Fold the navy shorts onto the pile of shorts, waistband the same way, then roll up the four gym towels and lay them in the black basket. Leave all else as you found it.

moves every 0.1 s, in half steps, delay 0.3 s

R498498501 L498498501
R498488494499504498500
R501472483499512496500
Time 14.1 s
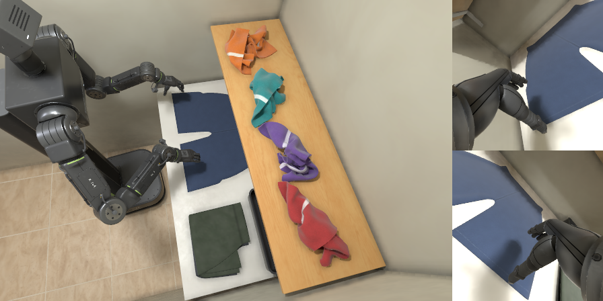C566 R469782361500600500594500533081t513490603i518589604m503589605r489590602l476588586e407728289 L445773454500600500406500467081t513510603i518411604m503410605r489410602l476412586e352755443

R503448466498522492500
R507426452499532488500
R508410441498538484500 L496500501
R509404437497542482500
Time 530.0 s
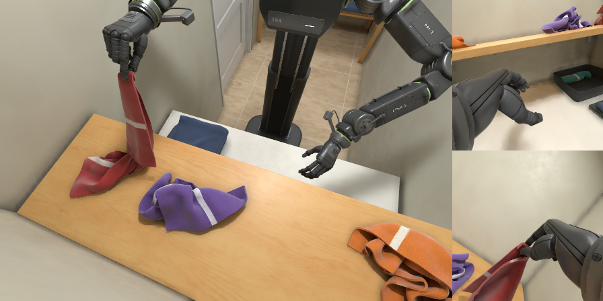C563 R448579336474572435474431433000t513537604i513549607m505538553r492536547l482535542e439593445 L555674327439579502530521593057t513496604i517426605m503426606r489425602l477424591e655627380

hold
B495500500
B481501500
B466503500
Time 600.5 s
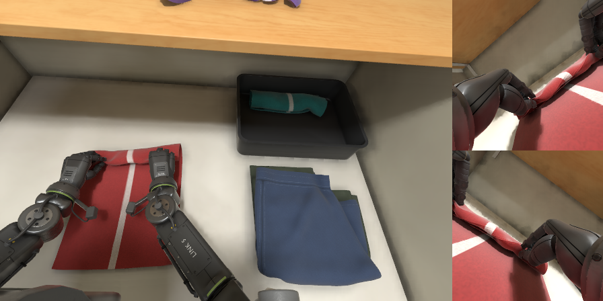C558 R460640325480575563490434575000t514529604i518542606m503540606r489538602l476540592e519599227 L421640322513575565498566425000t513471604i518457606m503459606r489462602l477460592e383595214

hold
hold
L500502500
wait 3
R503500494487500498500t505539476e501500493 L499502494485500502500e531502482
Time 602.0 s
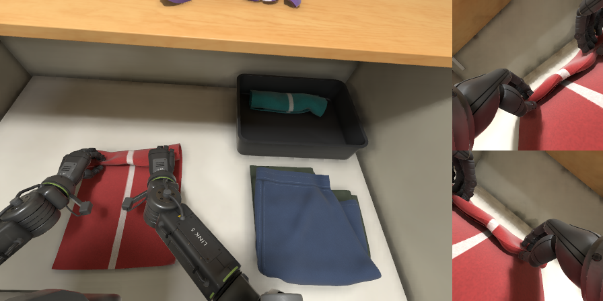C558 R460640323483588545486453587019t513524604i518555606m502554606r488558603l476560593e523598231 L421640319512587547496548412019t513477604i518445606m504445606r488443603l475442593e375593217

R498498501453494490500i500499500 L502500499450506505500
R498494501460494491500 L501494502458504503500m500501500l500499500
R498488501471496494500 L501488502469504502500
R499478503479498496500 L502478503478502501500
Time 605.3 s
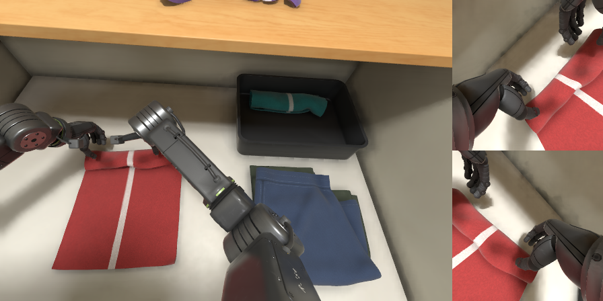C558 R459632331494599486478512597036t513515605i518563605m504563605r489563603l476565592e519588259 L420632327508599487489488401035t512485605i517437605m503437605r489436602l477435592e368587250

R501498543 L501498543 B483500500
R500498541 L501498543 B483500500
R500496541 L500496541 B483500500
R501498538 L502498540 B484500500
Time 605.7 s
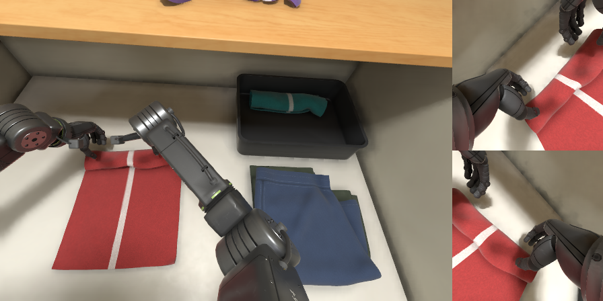C558 R459632331494599486478513597036t513515605i518563605m504563605r489563603l476565592e516585257 L420632327508599487489488401035t512485605i517437605m503437605r489436602l477435592e371586248

R501498538 L501498538 B485500500
R502498536 L502498536 B485500499
R501498534 L501498534 B486500499
R502496531 L501496530 B488500500
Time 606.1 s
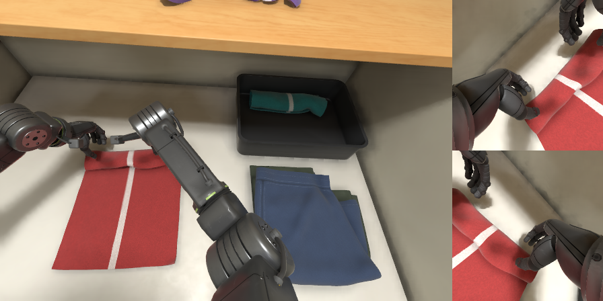C558 R459632331494599486478512597036t513515605i518563605m504563605r489563603l476565592e513583254 L420632327508599487489488401035t512485605i517437605m503437605r489436602l477435592e374585246

R501498527 L501498527 B489500500
R500498525 L500498525 B490500500
R502498520 L503498521 B492500500
R500498516 L500498516 B494500500
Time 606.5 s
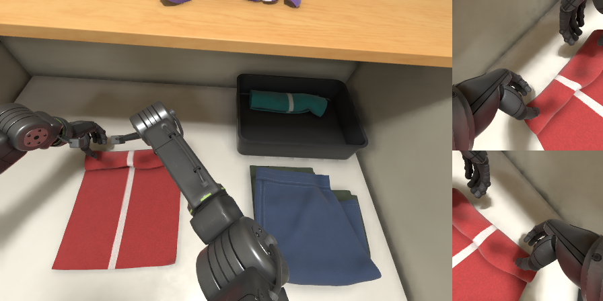C558 R459631331494599486478512597036t513515605i518563605m504563605r489563603l476565592e510580252 L420632327508599487489488401035t512485605i517437605m503437605r489436602l477435592e377583245

R501498513 L501498513 B495500500
B496500500
R502498503
L502498499
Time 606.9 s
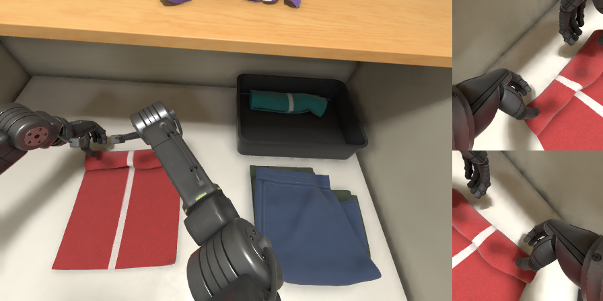C558 R459631331494599486478512597036t513515605i518563605m504563605r489563603l476565592e508577251 L421632328508599487489488401035t512485605i517437605m503437605r489436602l477435592e379582244

hold
hold
hold
hold
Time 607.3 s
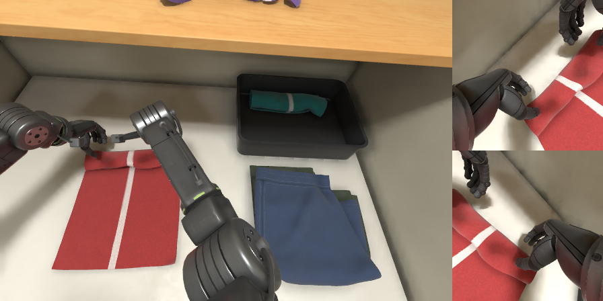C558 R459631332494599486478512597036t513515605i518563605m504563605r489563603l476565592e507576251 L421632328508599487489488401035t512485605i517437605m503437605r489436602l477435592e379582244

R501504502497500499500t500501500i500499500m500499500r500499500l500499500 L500504500498500501500t500499500r500501500
R499512507t500504499 L500512504496500500500l500501500
R500522512493500499500t500509499i500496500m500498500 L502524508493500499500
R499530514492498498500t499500500i500499500m500499500 L500532509491500500500
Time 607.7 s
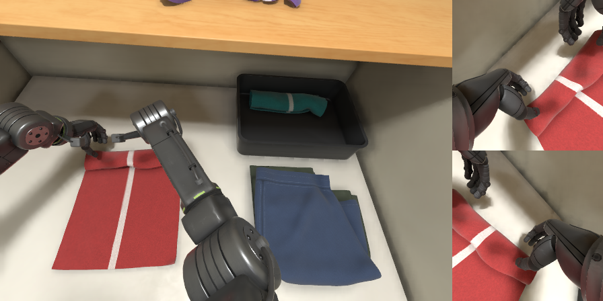C558 R459631332494599486478512597036t513515605i518563605m504563605r489563603l476565592e507576251 L421632328508599487489488401035t512485605i517437605m503437605r489436602l477435592e379582244

R500536509t500497500 L499538505
R500538504i500502500 L501540502
R499538498t500498500m500501500 L499536498
R501534497e473478513 L501532497
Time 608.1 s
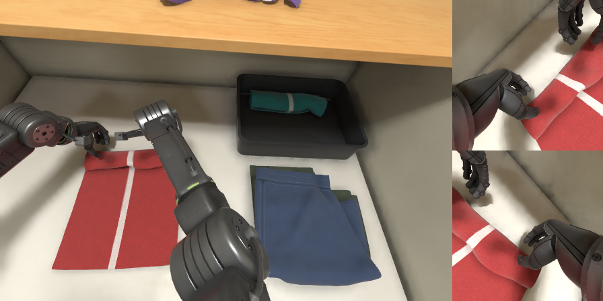C558 R459635334495598482478516596029t512520604i517561605m504562605r489563603l476565592e503574254 L421636330508598483489484402034t513484605i517437605m503437605r489437602l477435592e382581246

R500526496e477480513 L501526497
R503518498e484482512 L501520497
R503510498e489488509 L501512497
R502506496
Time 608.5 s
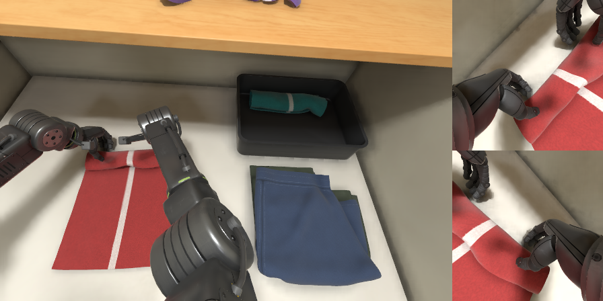C558 R459642334495598481478517596034t512516604i518563605m504563605r489562603l476564592e498571256 L420642330508598482489483402034t512484605i517437605m503437605r489437602l477435592e384581247

Lt501500500
hold
Rt500500501 L501506497
hold
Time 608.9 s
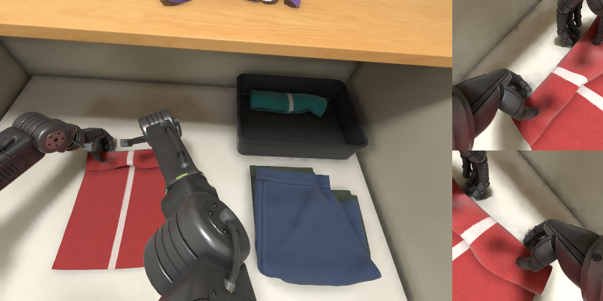C558 R459643335495598481478517596034t513516604i518563605m504563605r489562603l476564592e496569257 L421643330508598482489483402034t512483605i517437605m503437605r489437602l477435592e385581247

Rt500504500i500496500m500495500r500494500l500495500 Lt501495500i500504500m500505500r500505500l500504500
Rt500505500
Ri500496500m500495500r500494500l501495500 Lm500505500r500505500l500504500
Rt500505500i500496500m500495500r500494500l501495500 Lt501495500i500503501m500505500r500505500l500505500
Rt500505500i500496500m500495500r500494500l500495500 Lt501495500i500503501m500505500r500505500l500505500
Rt500505500i500496500m500495500r500494500l500495500 Lt501500500i500504500m500505500r500505500l500505500
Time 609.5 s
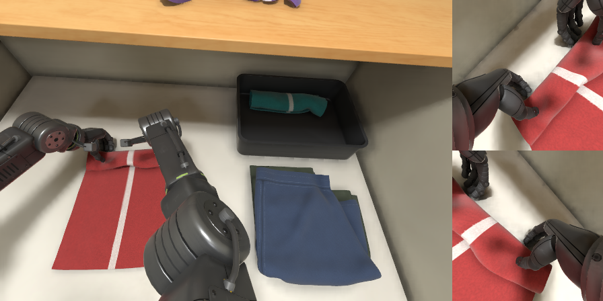C558 R459643335495598481478517596029t513518605i517560605m504559605r489558603l476561592e496569257 L421643330507598482489483402030t512483604i517440605m503441605r489441602l477438592e386581247

Rt500506500i500496500m500495500r500494499l500495500 Li500506500m500505500r500505500l500506500
Ri500496500m500495500r500494499l500495500 Li500506500m500505500r500505500l500506500
Rt500501499i500495500m500495500r500494500l500495500 Li500506500m500505500r500505500l501506500
Ri500495500m500495500r500495500l500495500 Li500507500m500505500r500505500l501506500
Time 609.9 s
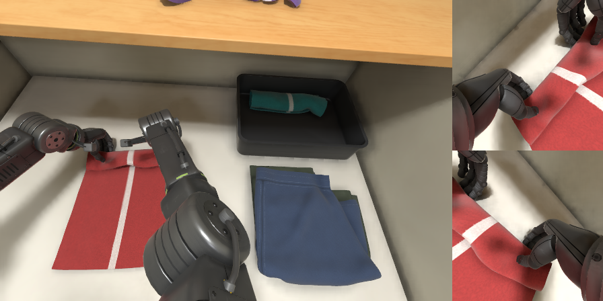C558 R459643334495598481478517596021t513521605i517555605m504553605r489551603l477555592e496569257 L421643330507598482489483402025t512483605i517444606m503446605r489446602l476444592e386581247

Ri500495500m500494500r500494500l500495500 Li500507500m500506500r500505500l500506500
Ri500495500m500494500r500494499l500495500 Li500507499m500506499r500505500l500506500
Ri500494500m500493499r501494499l500494500 Li500508498m500506499r500505500l500506500
Ri500494500m500493499l500494500e499494507 Li500508498m500507499r500506500l500505500
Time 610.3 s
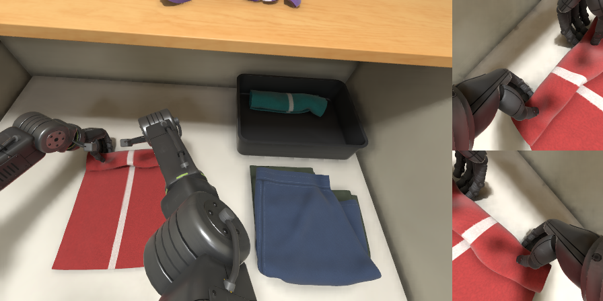C558 R459643335495598481478517596017t513520605i517550605m504549606r489545603l477549592e496569257 L421643330507598482489483402020t512484604i517450606m503452606r489452602l477451592e386581247

Ri500493499m500493499
Ri500492498m500494499r500499500
Rt501522495i499489496m500494497 Lt501484498i499505498m501504498
Rt503538486i498482491m501490494l501500500 Lt503467490i498514493m501509495
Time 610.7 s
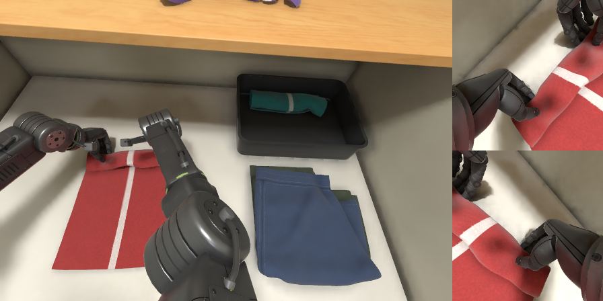C558 R459643335495598481478517596015t513517605i518546606m503544606r489539602l476542592e496568257 L421643330507598482489483402017t512486605i518456606m503457606r489458603l476458592e386581247

Rt505546476i497477487m502488492 L500506496t505453480i498522488m502513492
Rt505543476i497478487m502488492 Lt506455477i497522487m502513492
Rt505542476i497477486m501487492
Rt505542475 Lt505459477i497522487m502513492
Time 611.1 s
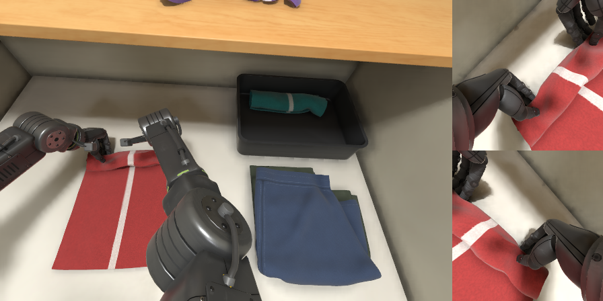C558 R459643335495598482478517596005t514522604i518540605m503539605r489539602l476540592e497568258 L421643330508598482489483402009t513482605i518460605m503460606r489461603l476460592e386581247

Ri496476485 Lt505459477i496523486
Rt505543475 Lt505459477
Lt505458477
R502502496503502501500 L500504496503500501500
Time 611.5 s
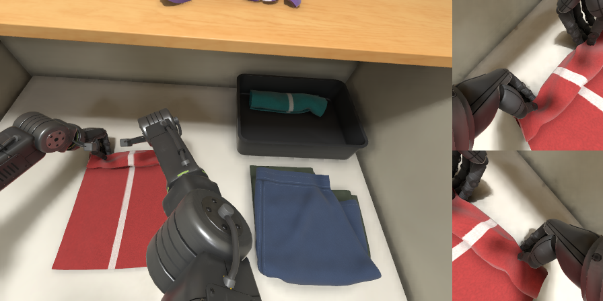C558 R459643335495598482478517596002t514525604i518540605m503540606r489539602l477540592e497568258 L421643330508598482489483402002t513476604i518460605m504461605r489461603l476460592e386581247

R502498496510502501500 L499500494512500500500t505458476
R502492492521502504500 L498496492521498500500
R500486488532502507500 L496488489531498498500
R501480486538504510500 L498484488539498496500
R500478484543504510500e568546457 L497480486544496496500
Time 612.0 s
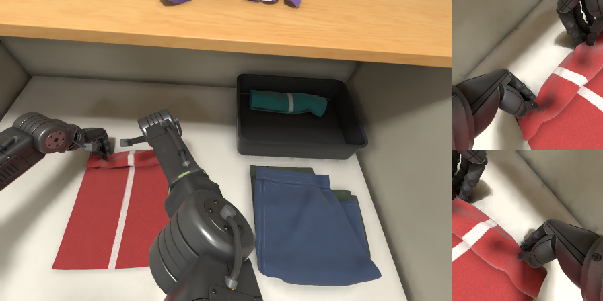C558 R459643335495598483478515596002t514526604i518541605m503540606r489539602l477540592e498569257 L421643330508598484489485402002t514475604i518460605m503461606r489461603l476460592e385581247

R500476484543504510500 L498478485545496495500
R499476482544504512500 L500476484545496495500
R501476481544504512500 L500476484545496495500
R502476480545504511500 L502476483546496497500
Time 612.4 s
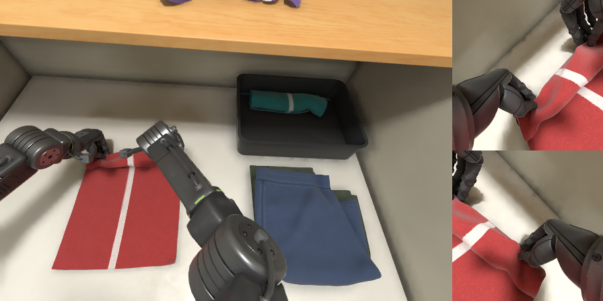C558 R459641334491600501480497598002t514527604i518542605m503540606r489539602l477540592e509577251 L420641329509600502490503401001t514474604i518460605m503460606r489461603l476460592e380586238

R502476480545504511500m502485491 L501478481546496497500
R502478480545504511500 L502480480546496497500
R503480477545504511500 L502482478545496495500
R504482475545504511500 L501482477545496495500
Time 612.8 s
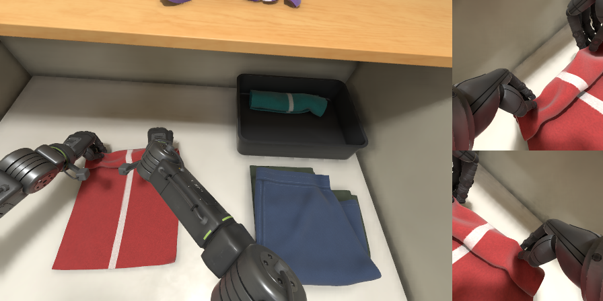C558 R459637332486596525483473595001t514528604i518542606m503541606r489539602l477540592e516584242 L420637328512596526493527404001t514473604i518459605m503460606r489461603l476460592e379591228

R505486472544504509500e451546410 L501486474544496496500
R505492469542506508500t505539476e441540412 L500492472542496497500
R506500467538504506500e444530422 L501500469538496499500
R505508460533504506500e473520444 L501506465534496499500
